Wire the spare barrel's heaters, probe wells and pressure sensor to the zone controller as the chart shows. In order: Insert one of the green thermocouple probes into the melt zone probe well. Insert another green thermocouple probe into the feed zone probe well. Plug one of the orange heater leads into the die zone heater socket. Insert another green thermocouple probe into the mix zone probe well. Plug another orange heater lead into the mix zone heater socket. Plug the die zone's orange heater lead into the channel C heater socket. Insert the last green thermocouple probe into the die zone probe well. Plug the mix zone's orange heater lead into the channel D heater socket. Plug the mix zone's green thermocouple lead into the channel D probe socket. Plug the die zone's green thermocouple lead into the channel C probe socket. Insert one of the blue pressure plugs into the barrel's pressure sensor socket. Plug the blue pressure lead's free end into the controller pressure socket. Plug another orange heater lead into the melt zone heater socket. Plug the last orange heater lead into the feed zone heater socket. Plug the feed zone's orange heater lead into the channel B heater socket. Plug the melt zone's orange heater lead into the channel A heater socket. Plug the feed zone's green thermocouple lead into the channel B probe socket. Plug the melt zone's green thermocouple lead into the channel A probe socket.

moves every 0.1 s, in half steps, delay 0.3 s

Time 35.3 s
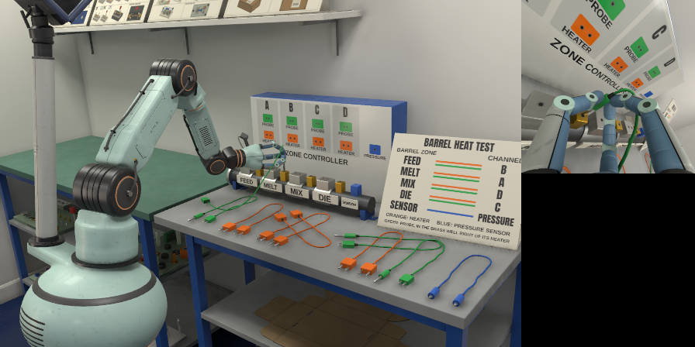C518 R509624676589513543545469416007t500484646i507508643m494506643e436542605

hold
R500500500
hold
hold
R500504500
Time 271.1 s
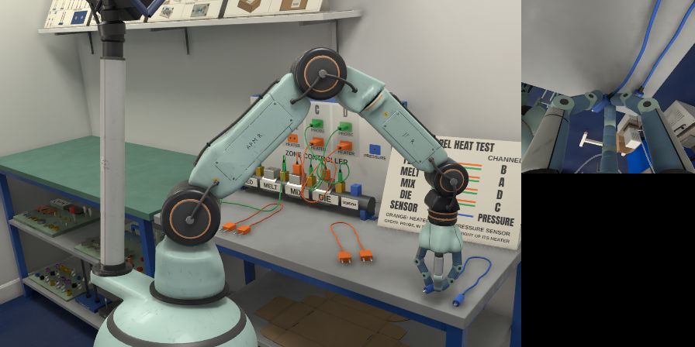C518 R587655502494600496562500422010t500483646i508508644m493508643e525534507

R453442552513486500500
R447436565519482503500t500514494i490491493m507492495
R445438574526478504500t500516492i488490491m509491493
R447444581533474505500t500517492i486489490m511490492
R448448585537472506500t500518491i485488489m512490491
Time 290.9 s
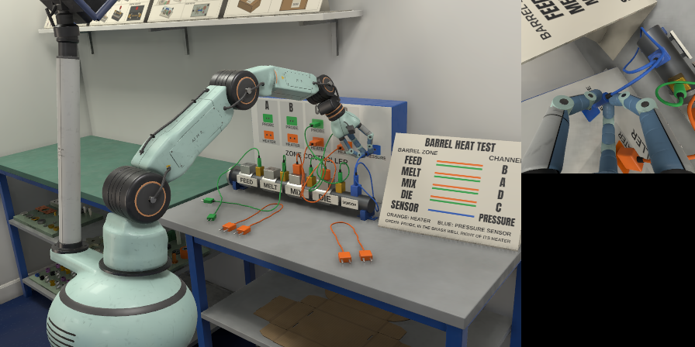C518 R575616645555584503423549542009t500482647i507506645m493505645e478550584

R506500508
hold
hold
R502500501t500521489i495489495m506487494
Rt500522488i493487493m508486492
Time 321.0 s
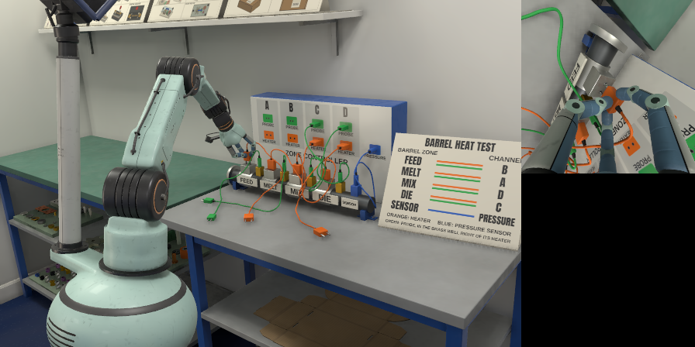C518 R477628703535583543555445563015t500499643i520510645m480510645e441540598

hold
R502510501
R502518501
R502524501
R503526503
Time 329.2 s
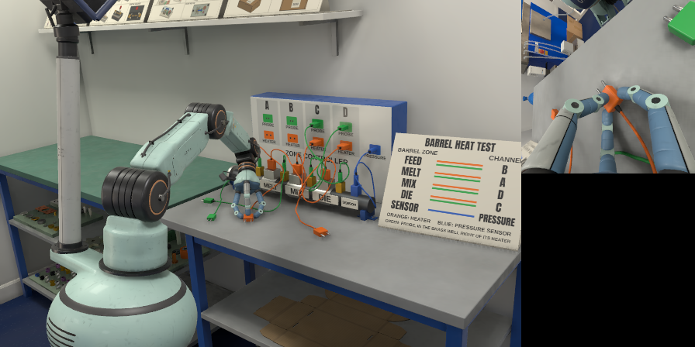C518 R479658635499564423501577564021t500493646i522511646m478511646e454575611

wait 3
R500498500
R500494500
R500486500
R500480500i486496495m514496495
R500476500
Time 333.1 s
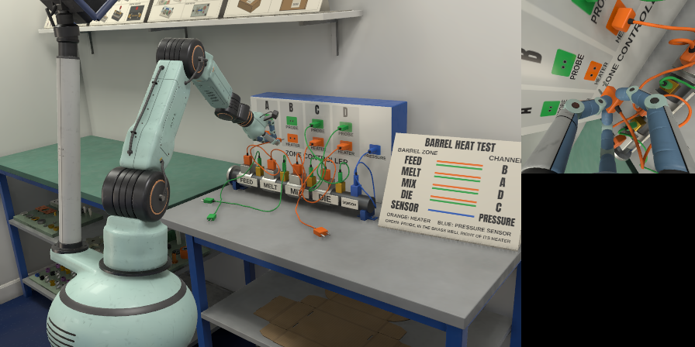C518 R504612693555559559459581458015t500498643i520510646m480510646e447529585

Rt500511493i464487475m536487475
R504500501501502498500
hold
hold
R503500503502500501500
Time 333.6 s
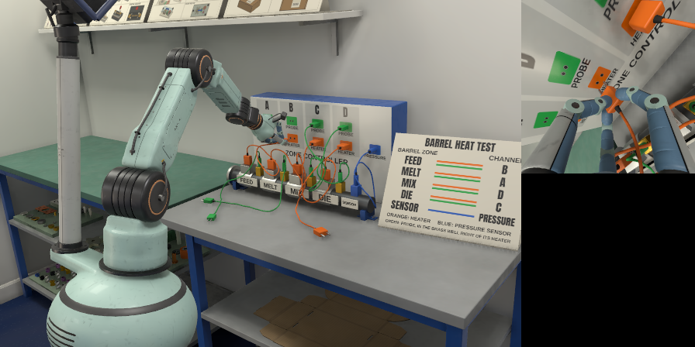C518 R510614700555556562463583458015t500498643i520510646m480510645e450535590

R507500504t500510494m536487476
R512502505500500503500
R513502509
R514502512
R511500512
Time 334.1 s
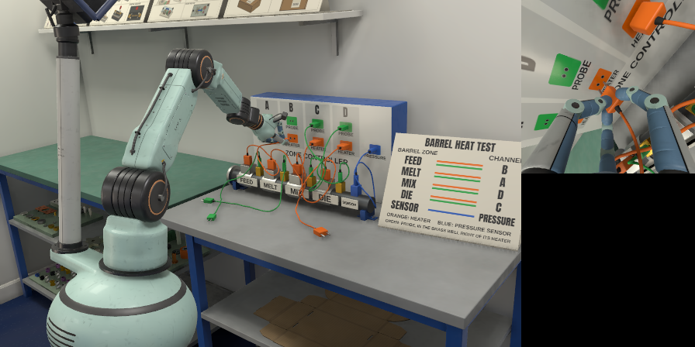C518 R512614700555556562463583458015t500498643i520510646m480510645e451536590

R508500509
R506500505t500509495i464488475m536487475
R505500504
hold
Ri464488476m536488476
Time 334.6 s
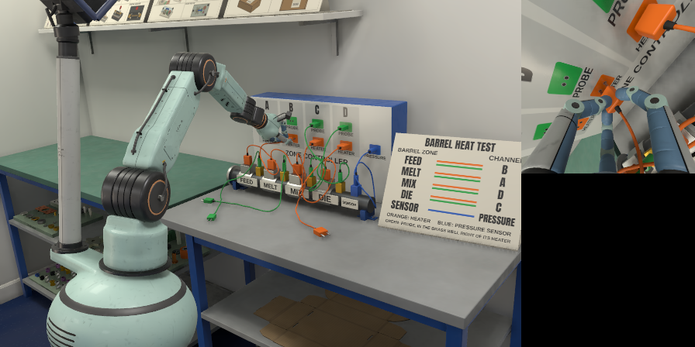C518 R514614703555556562462583458015t500498643i520510645m480510645e452538592

hold
hold
R506502508t500508496
R512504513
R516504519
R516504519
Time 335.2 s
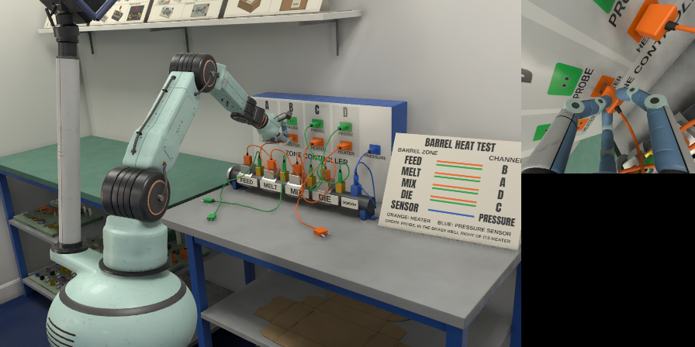C518 R515614703555556562462583458015t500498643i520510645m480510645e452538592

R517506520
R517506520t500517487i469483480m531483480
hold
hold
R505506507
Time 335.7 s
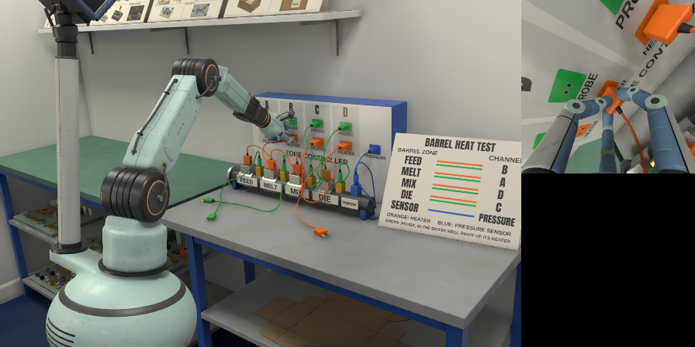C518 R517614706555557562462582458015t500500643i520511645m480511645e453541594

R502506501
R502506501
hold
hold
R500506500
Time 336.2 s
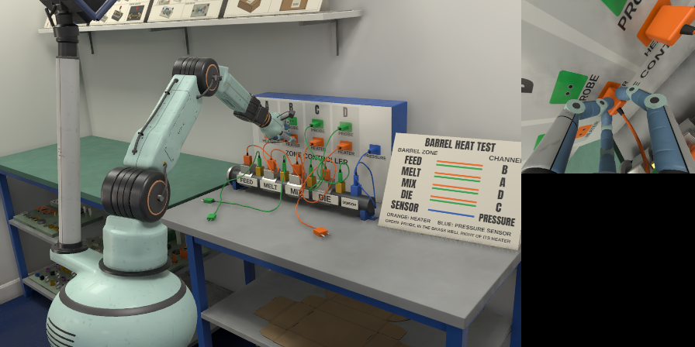C518 R517614706555556562462583458014t500501641i520509645m480509645e453541594

hold
hold
R502504501499502502500t500512492i475489487m524489487
Rt500504498i491496497m509496497
Rt500499500i501500500m499500500
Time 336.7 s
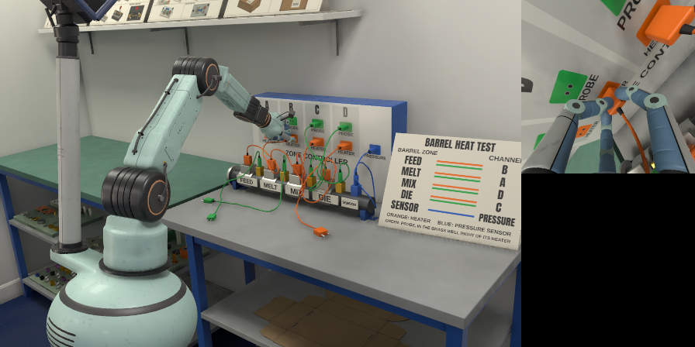C518 R517614706555556562462583458014t500501641i520508645m480508645e453541594

Rt500497500i502501500m498501500
R503506503t500495500i504502500m496502500
Rt500471503i513510500m486510500
Rt500467503i513511500m487511500
Rt500474502i506507500m494507500
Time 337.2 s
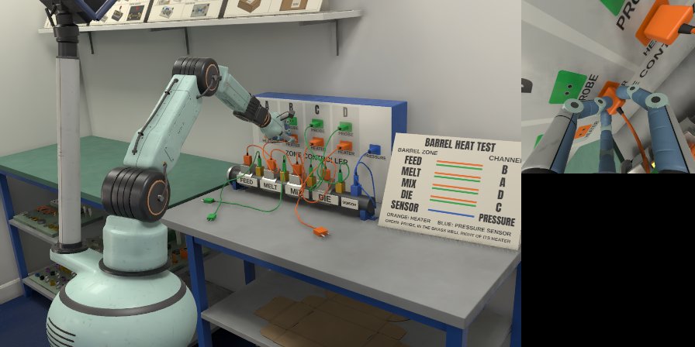C518 R517614706555557562462582458019t500498642i523509646m477509646e453541594

Rt500485503i498501500m502501500
Rt500487505i495498501m506498501
R503498503t500486505i496498500
Rt500485505
Rt500483505m501499500
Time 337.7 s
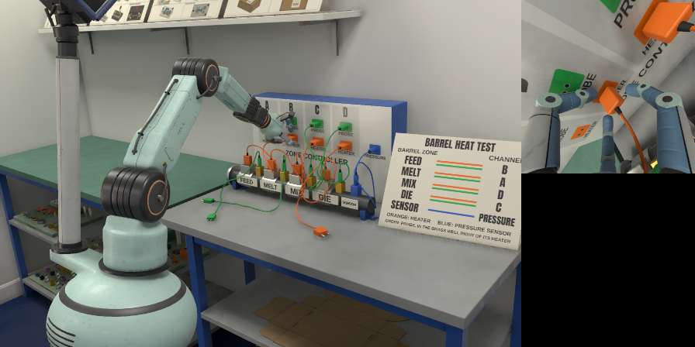C518 R517615706555557561462582458049t500474643i531518646m469518646e453541594

Rt500482505
Rt500481506
Rt500480506
Rt500478505
Rt500477505
R502494501t500476504
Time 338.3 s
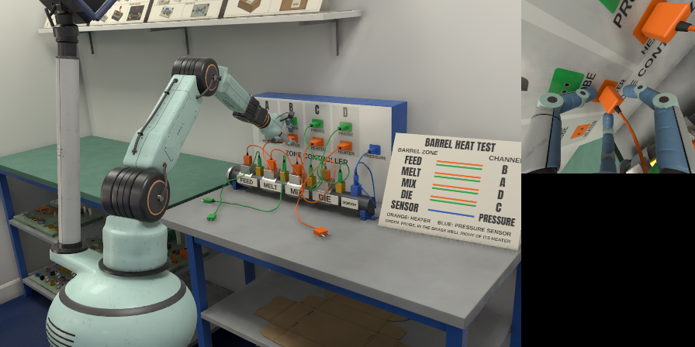C518 R517615705555557561462582458046t500473645i529517646m472516647e453541594

R495488493t500475504
R483476480t500476504
R472466465
R460464445497500503500t500490501
R454468427496504505500t500512498
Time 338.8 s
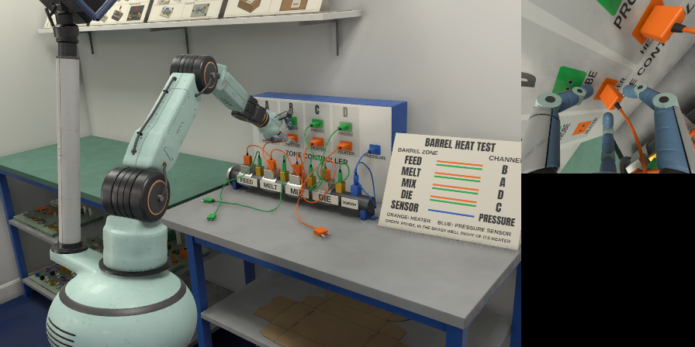C518 R515612703555556562462583458056t500458649i529517646m472516647e452537592

R459478410495514509500t500517497
R469492397495526515500t500515498
R483506391497538516500t500508499
R497514387499548517500t500503499
R511520388499556517500
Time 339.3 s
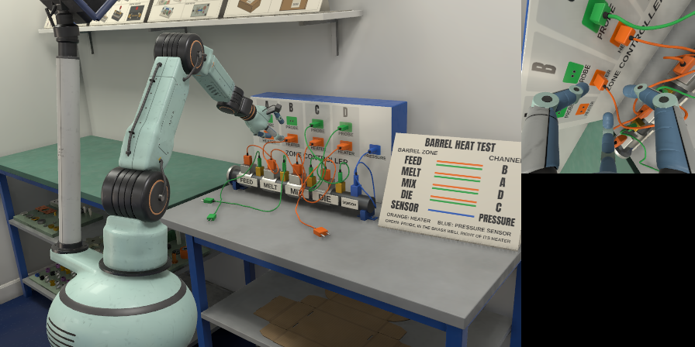C518 R505605685556560557455580460053t500462648i529517646m472516647e446524580

R521524389500564516500
R527528391501570514500
R531532395501574511500
R535538401499576507500
R538542403498578506500
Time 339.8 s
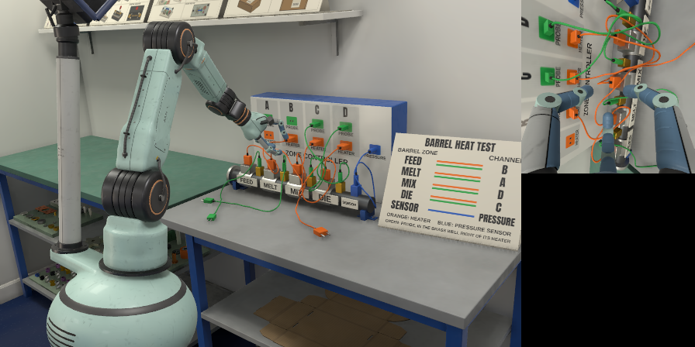C518 R508610652568570522430571494050t500467646i529517646m472516647e443517569

R542548404495578503500
R542552407494578500500
R543558413491576498500
R543564419490570497500
R542574426488562498500
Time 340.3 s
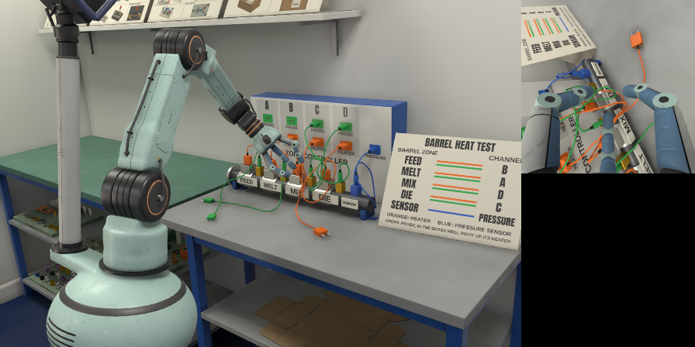C518 R518622624564572473440568541050t500467646i529517646m472516647e450524577

R537578435488552498500
R530578447487536500500
R524572460487522502500
R514554475492510503500
R506536487496504502500
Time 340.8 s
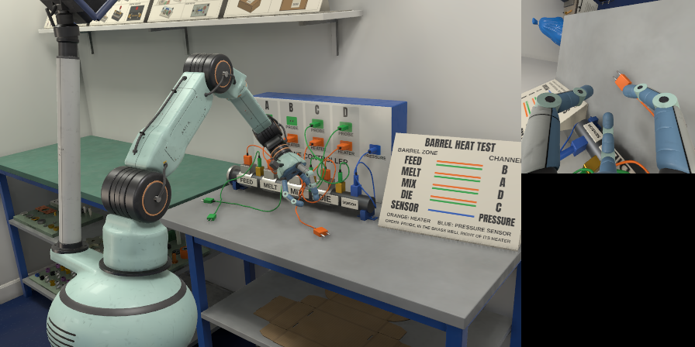C518 R528641604541567438468575558050t500467646i529517646m472516647e465542588

R501516496
hold
hold
R500500500
R500502500
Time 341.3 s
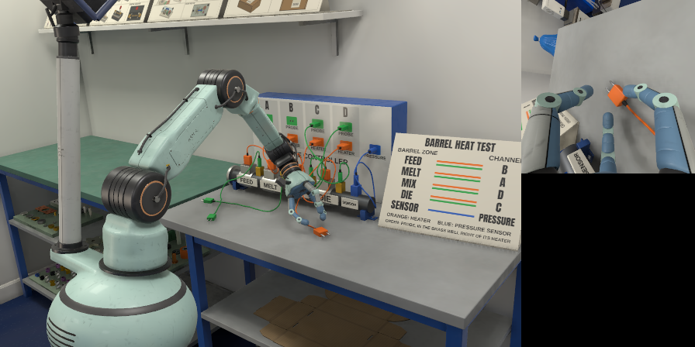C518 R530650600537564433470577557050t500467646i529517646m472516647e469549591

R503510497
R505518494500500503500
R506526492
R508528491
R505522491
R504514493t500504500i496498500m505497500
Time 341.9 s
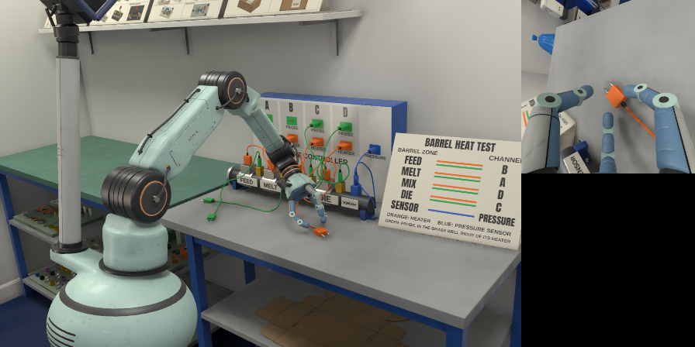C518 R530653599536565433469576557050t500467646i529517646m472516647e471551591

R503510497
R500506500t500504500m505497500
R500506500t500504500i496498500m505497500
R500506500t500504500i496498500m505497500
R500504500t500504500i496498500m505497499
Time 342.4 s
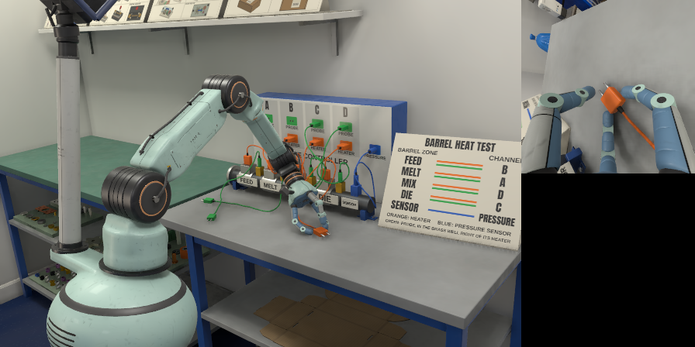C518 R531657598536565433469576557042t500471646i526515646m476514647e472553592

R500504500t500504500i501501500m501500499
Rt500504500
Rt500504500m500501500
Rt500504500
Rt500504500
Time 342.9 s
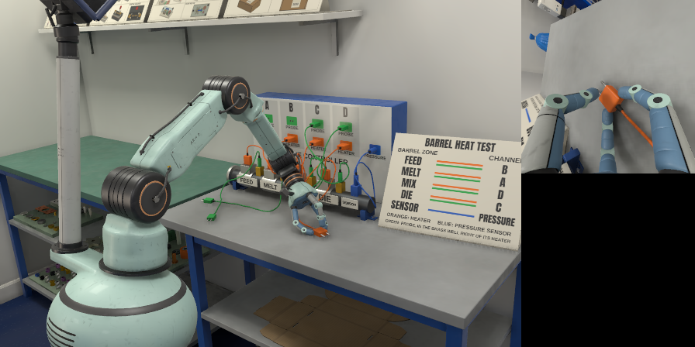C518 R531658598536565433469576557033t500477646i524512646m479511646e472554592

R500502500t500504500
Rt500504500
Rt500504500
Rt500504500
Rt500504500
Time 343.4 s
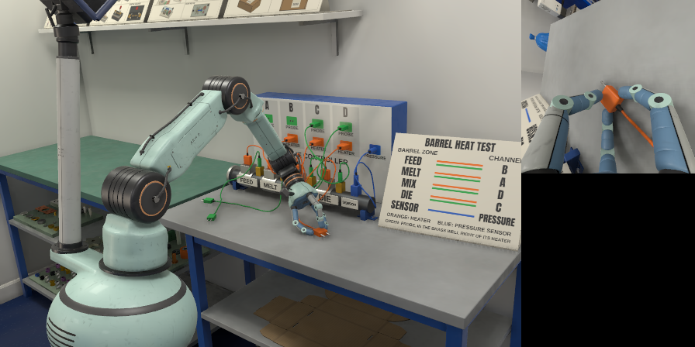C518 R531658598536565433469576557029t500483646i524512646m479511647e472554592

Rt500504500
Rt500504500
Rt500504500
Rt500504500
Rt500505500
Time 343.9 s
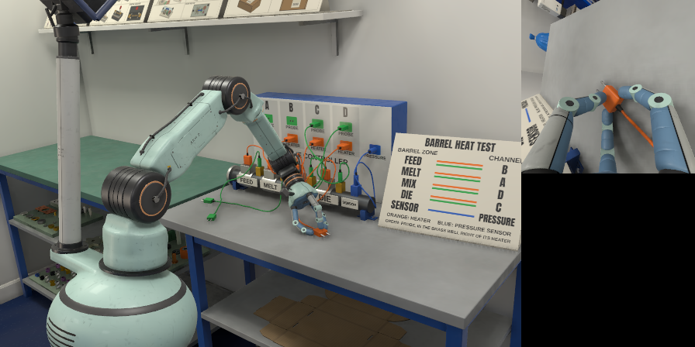C518 R531658598536565433469576557025t500490646i524512646m479511646e472554592

Rt500501499i498501500m503499499
Rt500504497i493498498m508497497
R500500500
R500494500t500505497i492497498m509496497
R500486500i491497497m510496496
R500480500t500505498i489496497m511495496
R500478500i488495495m512495495
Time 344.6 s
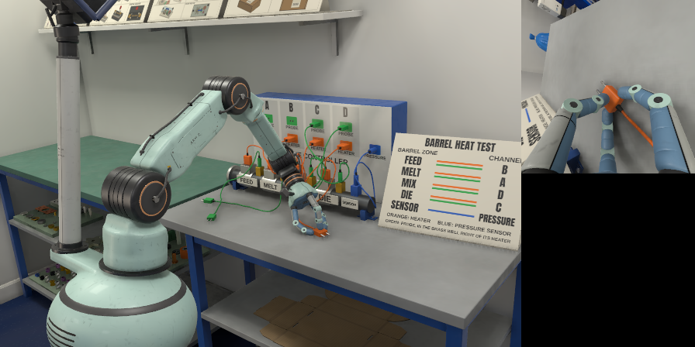C518 R531658598536565433469576557021t500494646i523511646m480510646e472554592

R500476500t500505498i487495495m513495495
R500484500
R500494500
Rt500504498m513496494
hold
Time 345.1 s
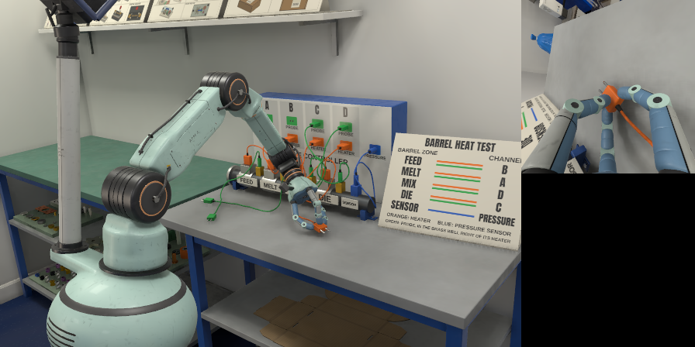C518 R531653598536565433469576557018t500496645i523511646m480510646e471551591

R500498500t500506496i484493493m517494492
R497484503501498498500t500509495i480491491m520492490
R491466511504494498500i479491490m521492489
R479442524507486498500t500509494i478491489m522491488
R469424539510476498500t500509494i477491488m523491487
R456420555508464499500t500510494i476490488m524490487
